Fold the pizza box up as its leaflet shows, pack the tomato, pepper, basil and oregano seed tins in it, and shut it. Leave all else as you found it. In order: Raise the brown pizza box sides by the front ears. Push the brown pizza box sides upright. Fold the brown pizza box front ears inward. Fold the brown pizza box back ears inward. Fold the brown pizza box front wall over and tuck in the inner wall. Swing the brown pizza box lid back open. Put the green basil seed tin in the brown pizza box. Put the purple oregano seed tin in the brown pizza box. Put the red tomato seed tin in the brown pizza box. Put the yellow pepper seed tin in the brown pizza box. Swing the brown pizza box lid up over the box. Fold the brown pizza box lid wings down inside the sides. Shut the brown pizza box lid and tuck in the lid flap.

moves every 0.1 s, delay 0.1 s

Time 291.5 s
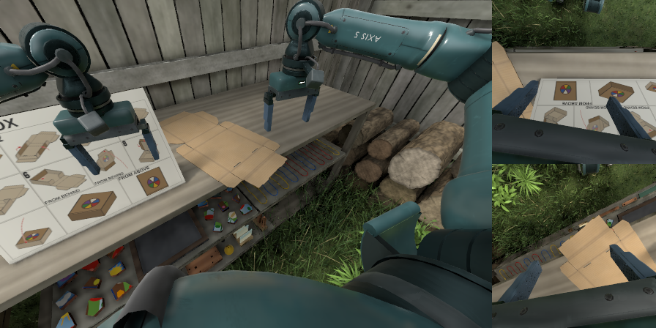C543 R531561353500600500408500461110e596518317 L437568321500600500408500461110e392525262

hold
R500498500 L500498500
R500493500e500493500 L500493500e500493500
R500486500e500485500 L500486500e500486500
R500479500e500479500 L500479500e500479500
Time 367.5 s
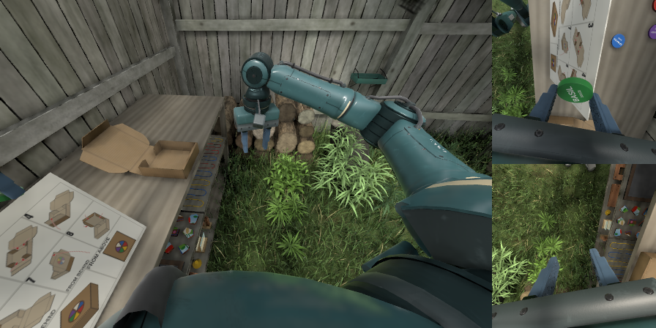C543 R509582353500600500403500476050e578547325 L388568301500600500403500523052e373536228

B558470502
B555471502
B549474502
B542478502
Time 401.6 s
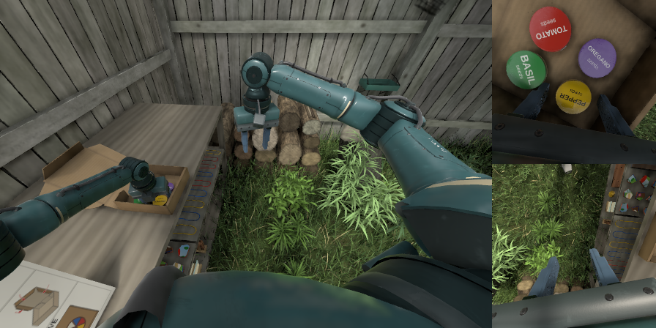C543 R509582353500600500403500476050e578547328 L420644349497598517598500521078e407564270

L497454496499499499500
L493446487498499499500
L489450473496498498500
L485458457494498498500
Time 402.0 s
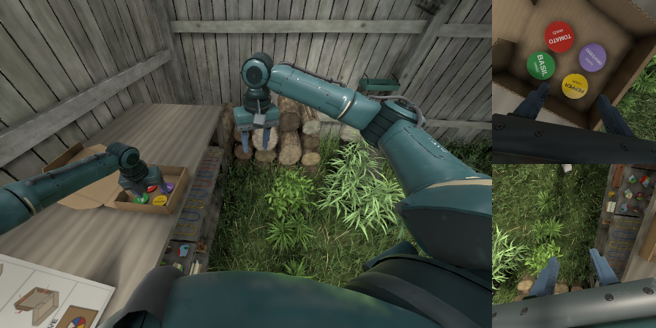C543 R509582353500600500403500476050e578547328 L419628346497599516598499522078e399554268

L483469445492499498500e463479463
L483482439492499499500
L484490440492499499500
L486495445493499498500
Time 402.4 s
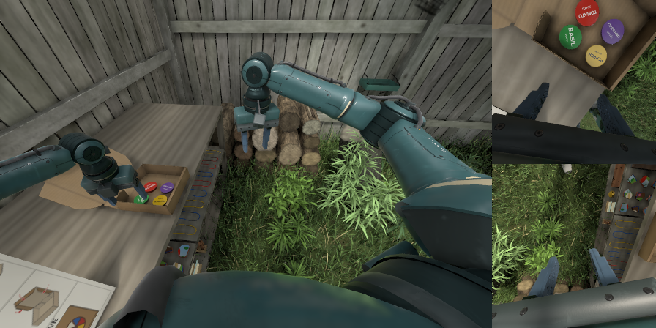C543 R509582353500600500403500476050e578547328 L412614326499600507597500524078e384546254

L490497460494499498500
L495499480
hold
hold
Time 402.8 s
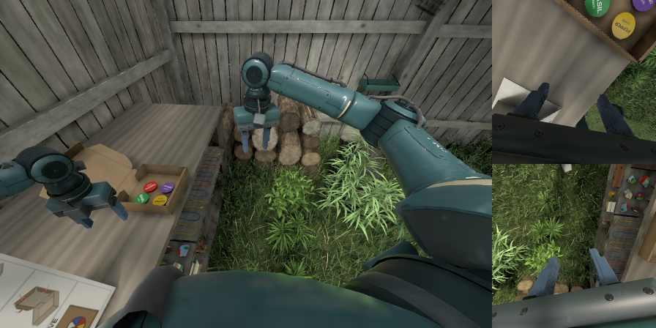C543 R509582353500600500403500476050e578547328 L408612310500600500597500525078e378545242

hold
hold
B501498503
B502495507
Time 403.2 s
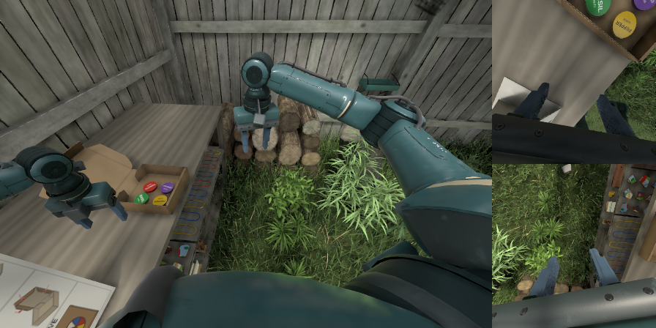C543 R509582353500600500403500476050e578547328 L408612309500600500597500525078e378545242

B504491511
B505488513
B507486517
B508484520
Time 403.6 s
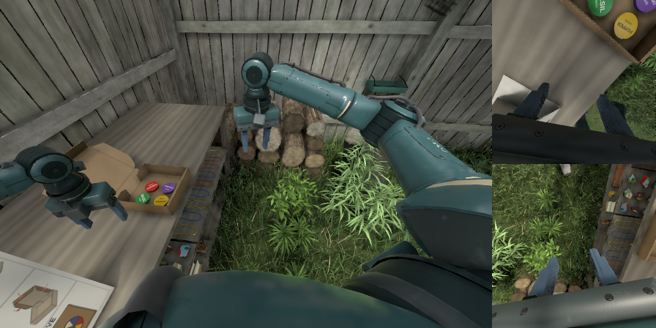C543 R509582353500600500403500476050e578547327 L408612309500600499597500525078e377545242

B509481524
B510478526
L501500500 B512476530
B513474532
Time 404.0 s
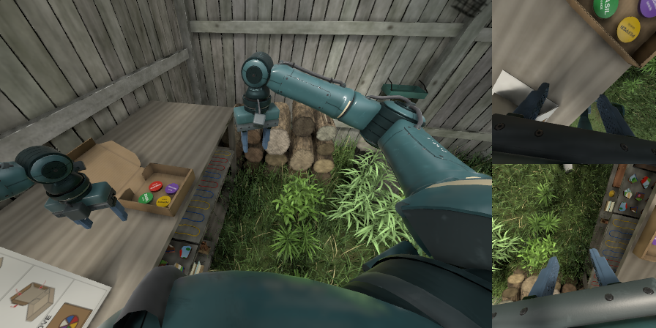C543 R509582353500600500403500476050e578547326 L408612309500600500597500525078e377545242

B514472535
B515470537
B516468540
B516466542
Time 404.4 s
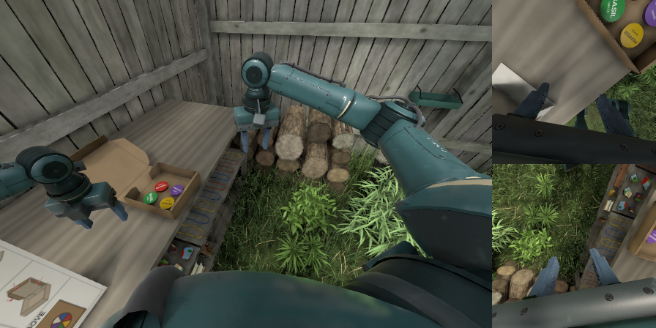C543 R509582353500600500403500476050e578547326 L408612309500600500597500525078e377545242

B517464544
B519463546
B519463546
B520462548
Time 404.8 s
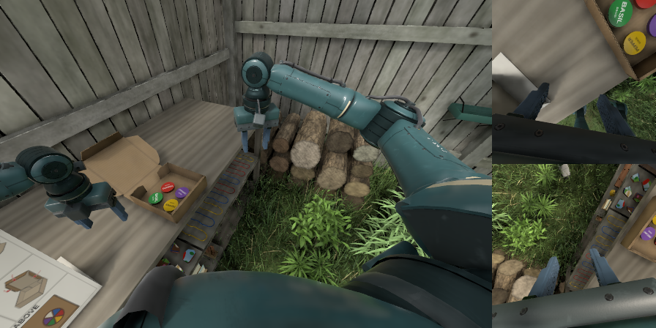C543 R509582353500600500403500476050e578547325 L408612309500600500597500525078e376545242

B520461549
B520460550
B520460550
B521459550
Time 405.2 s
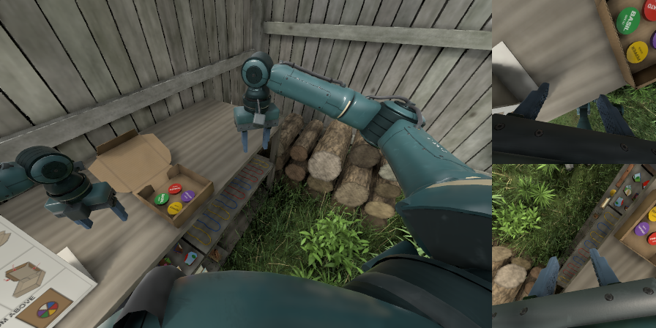C543 R509582353500600500403500476050e578547325 L408612309500600500597500525078e376545242

B521459550
B521459551
B520460550
B520461548
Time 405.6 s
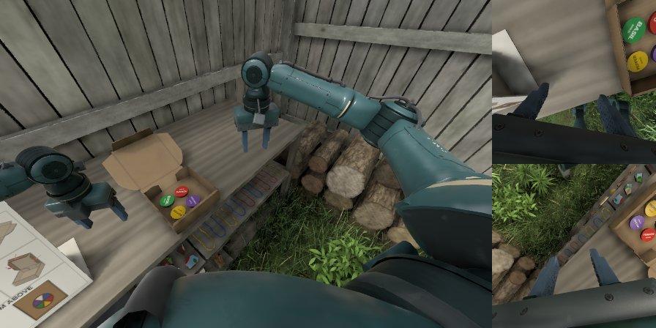C543 R509582353500600500403500476050e578547325 L408612309500600500597500525078e376545242

B519462548
B519462547
B518463546
B518465543
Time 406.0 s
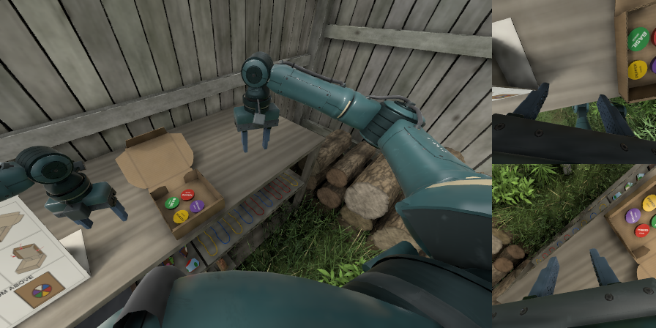C543 R509582353500600500403500476050e578547325 L408612309500600500597500525078e377545242

B517467542
B516469539
B514471536
B514472534
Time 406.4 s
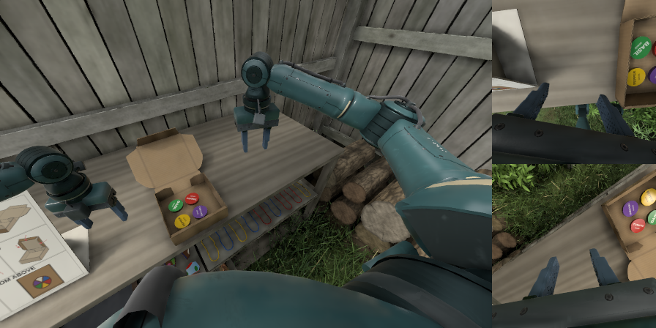C543 R509582353500600500403500476050e578547326 L408612309500600500597500525078e377545242

B513474532
B511476529
B510479527
B509482523
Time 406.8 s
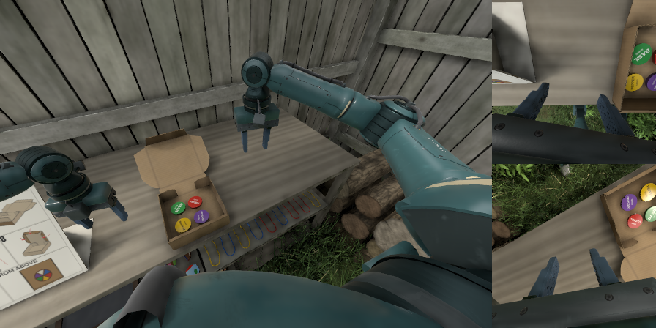C543 R509582353500600500403500476050e578547326 L408612309500600499597500525078e377545242

B508484520
B506486516
B505489513
B503493509
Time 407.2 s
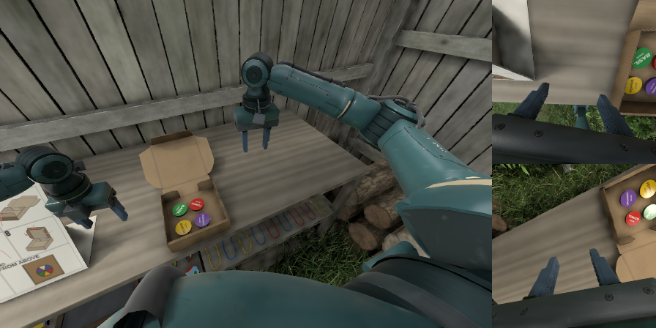C543 R509582353500600500403500476050e578547327 L408612309500600499597500525078e377545242

B502496506
hold
hold
hold
R489502508505491501505 L501492507499489497477
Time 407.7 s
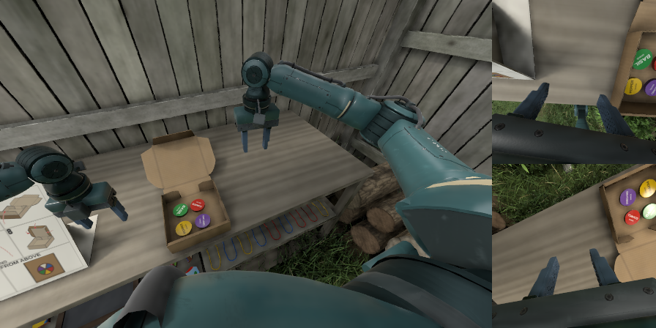C543 R509582353500600500403500476050e578547328 L408612309500600499597500525078e378545242

R478504517511481503500 L501484515499478494500
R471505523514475503500 L501478521498471491500
R468506525516473502500 L502476522498468490500
R465506527518470501500 L502473524498465489500
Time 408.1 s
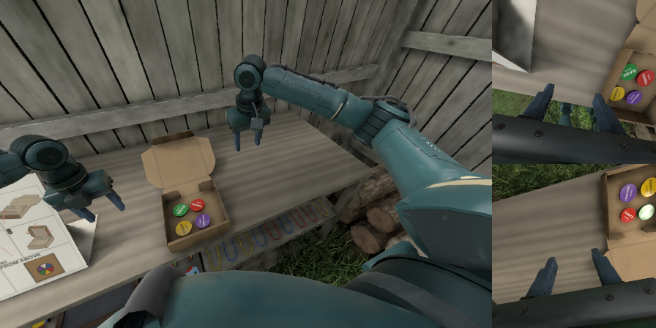C543 R502583359496599512411502455055e574547329 L409607314508600499587494549058e379544245

R463506528519469501500 L502473525497464489500e506492512
R459506530521468500500 L501472527496462488500e507490514
R457506530522467500500 L502472528496461487500
R455507530523467499500 L501474528496462487500
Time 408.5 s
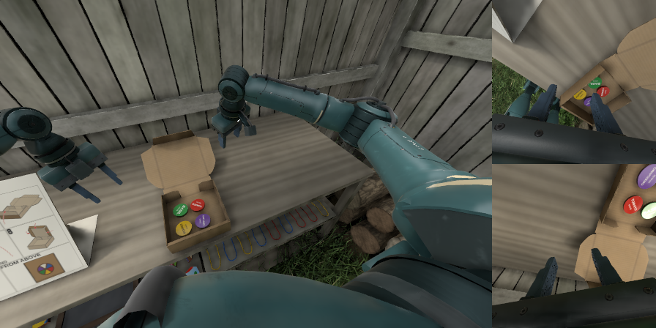C543 R486586370485593534438518424055e566548331 L409595325524597503548486587055e382541250

R453507530524467498500e482503501 L501476527496463487500
R451508530526468498500 L501479526496465487500
R450509530527469498500 L501484525496467487500
R452513528527471497500 L504495523496472487500
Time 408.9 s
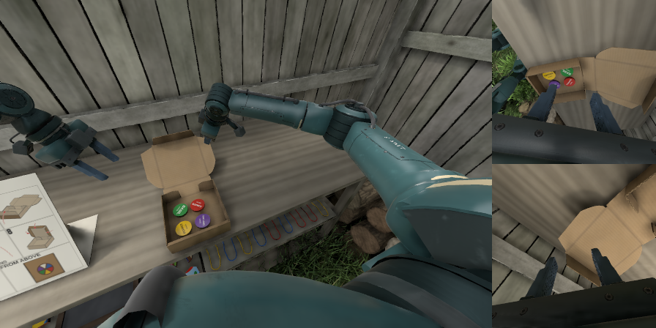C543 R467589383466578552478547415055e558550331 L410585336537592514494488599055e384540254

R456514527527474497500 L506504520496478489500
R458520526525476497500 L505506512498487494500
R460525524523479498500
R464525523518486499500 L500500500500499500500
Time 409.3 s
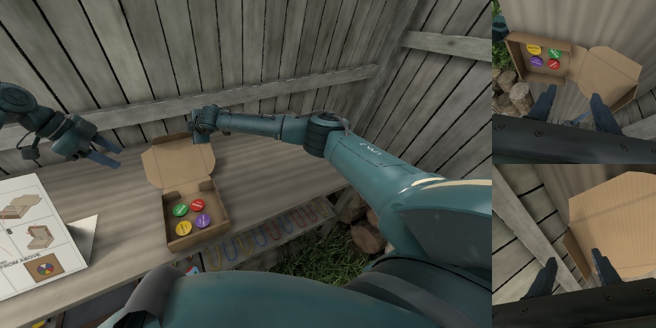C543 R448595394447559561511576436055e546555330 L412585344545587522461496592055e387542257

R470522522512492500500
R480514517508496500500
R492506509
hold
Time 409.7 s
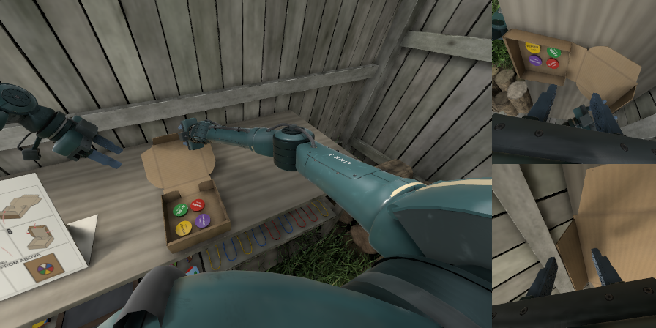C543 R435604403438547563520587455055e528560325 L412585344545587522460497592055e387542257

hold
R499500500500500501460
R499500500500500500460
R500500500500500500460
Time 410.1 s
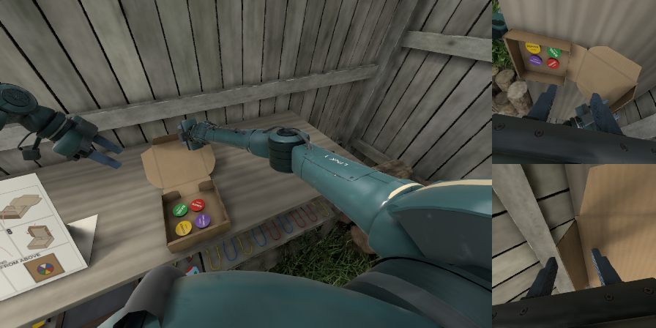C543 R435604404438546564520588456050e527560324 L412585344544587522461497592055e387542257

R500499500500501500460
hold
hold
hold
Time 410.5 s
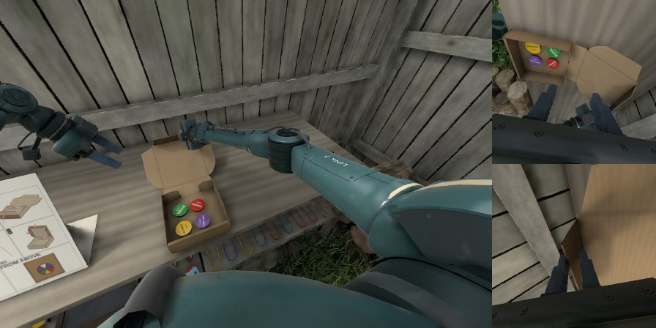C543 R435604404438546564519588456014e527560324 L412585344544587522461496592055e387542257

hold
hold
R501499499
R502497495
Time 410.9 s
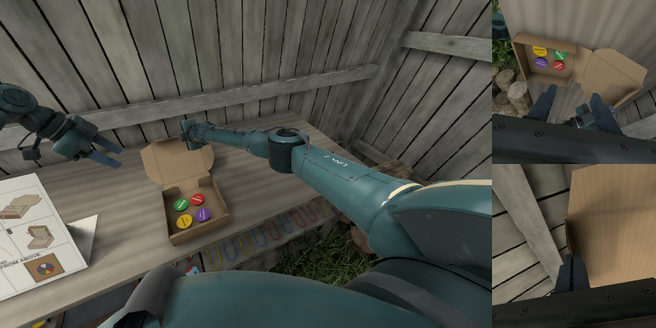C543 R435604404438546564519588456002e527560324 L412585344544587522461496592055e387542257

R505491488502499501500
R509482481504499502500
R513474472506500503500
R516470463507500503500e545508505
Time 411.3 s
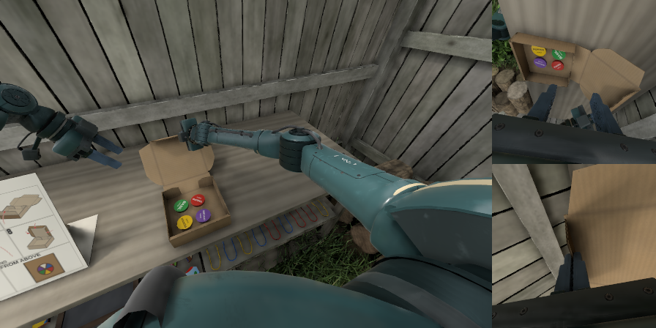C543 R437600399438543565518589458002e535562326 L412585344545587522461497592055e387542257

R518470456509499504500e545509502
R523471446511499505500
R526476438512499505500
R526483439512500505500
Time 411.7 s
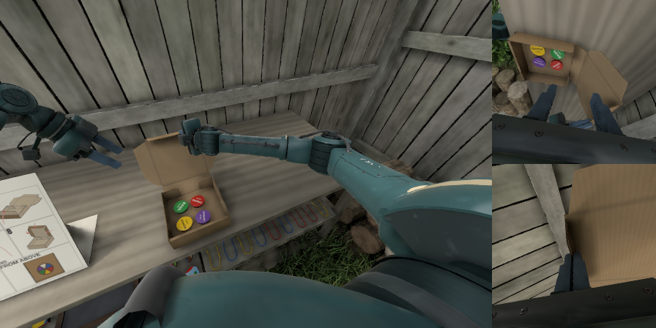C543 R445587381435531570513595470002e554566327 L412585344545587522461497592055e387542257

R523491445511500505500
R518498456509499504500
R513500467506499502500
R506501482503500501500
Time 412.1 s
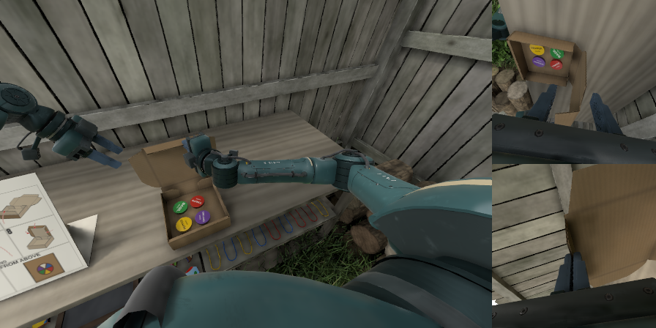C543 R455581358434514573506599486002e567576321 L412585344545587522461497592055e387542257

R501501494e501500499
Re500497501
hold
hold
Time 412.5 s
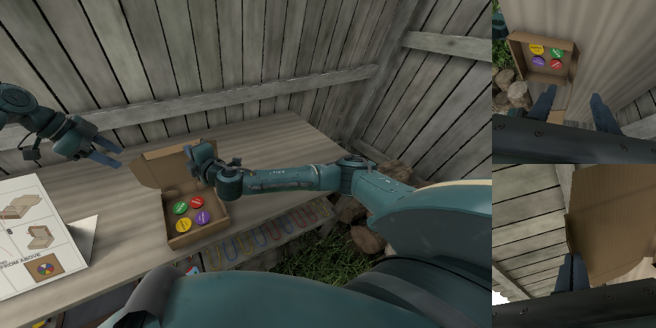C543 R457582354434512574504599488002e569577320 L412585344544587522461496592055e387542257

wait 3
R499502500
hold
hold
R500501499
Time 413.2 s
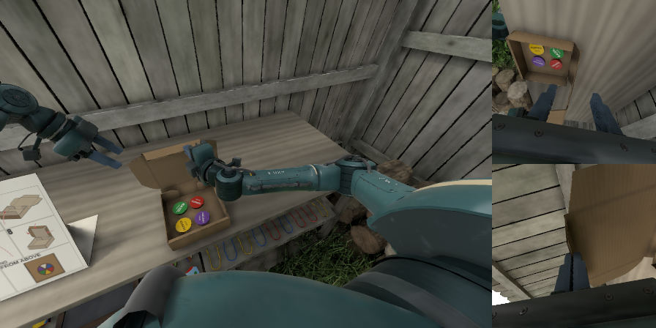C543 R457582354434511574504599489002e568577320 L412585344544587522461496592055e386542257

hold
hold
L500502500501500500460
L505512501505499502460
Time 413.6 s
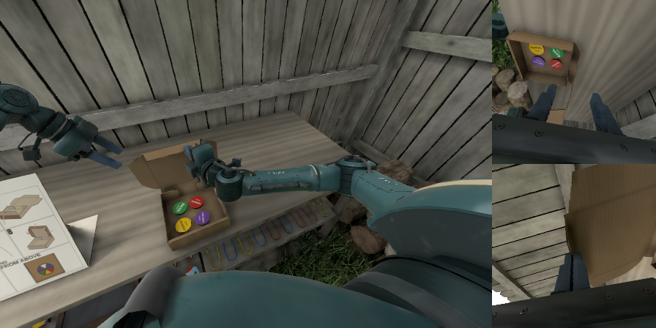C543 R457582354434512574504599488002e569577320 L412585344544587522461496592055e386542257

L510524502508497504460e492510488
L514530504506498503460e497511495
L514530506503499501465e503512504
L510520506e504508504
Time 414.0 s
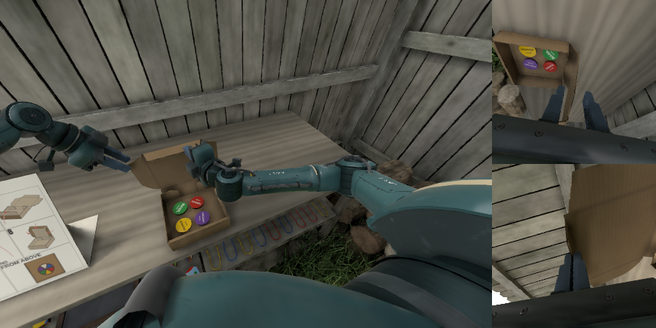C543 R457582354434512574505599488002e569577320 L415593345541586530459488590026e385545254

L504507503
hold
hold
hold
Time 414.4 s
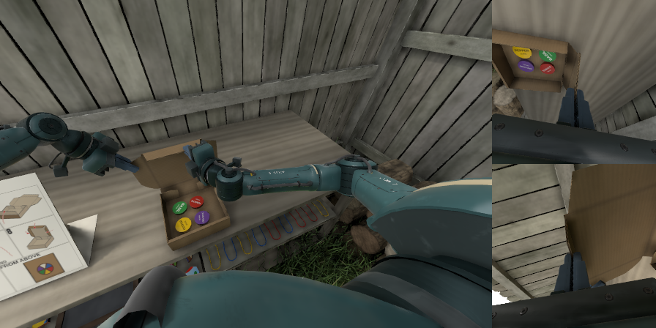C543 R457582354433512574505599488002e569577320 L418598347540586531458487590003e386547255

R500500501501500500540
R500500500501500500540
R500500499500500499540 L501501499
R503499497499500499540
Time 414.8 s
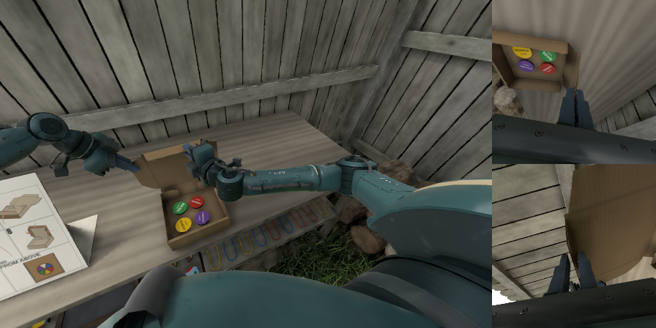C543 R457582354433511574505599489019e569577320 L418598347540586531458487590002e386547255

R513497490497501499532
R524495484493501498500 L500501500
R527497491484502493500
R524499504475502488500
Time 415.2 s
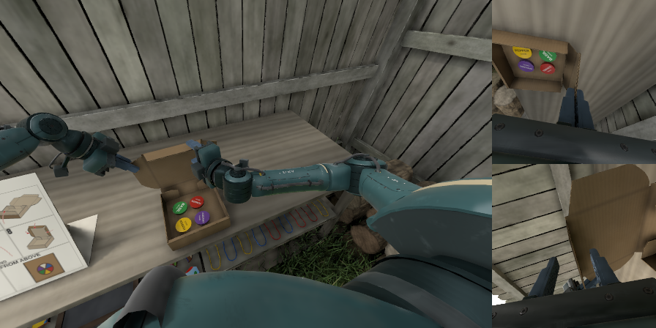C543 R464581349434519573508598481054e573576320 L418598347540586531458487590002e386547255

R519499516471502485500
R516499522470501485500
R515500526467499485500e495476510
R515501527465498486500e487487508
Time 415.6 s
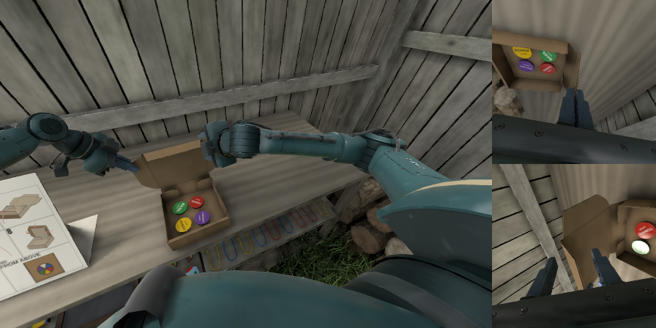C543 R472581356444559558526579444055e577562325 L418598347540586531458487590002e386547255

R513503526464496489500e481490508
R511505527464494492500
R506512525465494497500
R499523521468495501500
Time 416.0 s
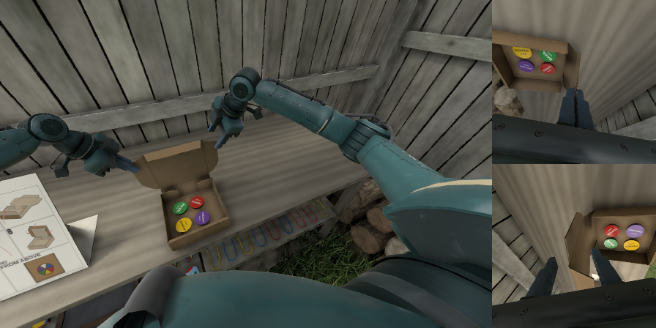C543 R477582368453587516540537416055e570557328 L418598347540586531458487590002e386547255

R492533514476497503500
R486537506487499502500
R486531500495500500500
R492516499499500500500
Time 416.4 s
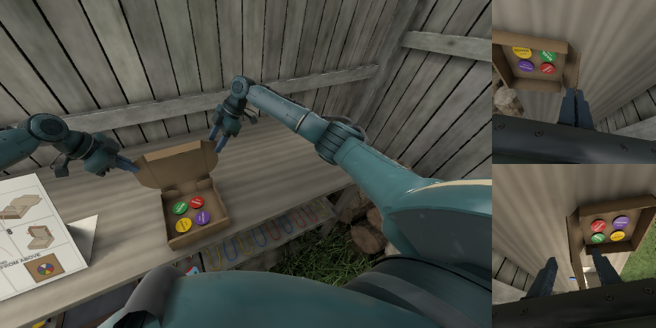C543 R473595372450586488543512411055e557559329 L418598347540586531458487590002e386547255

hold
hold
hold
R500501500
R500501500500500500460
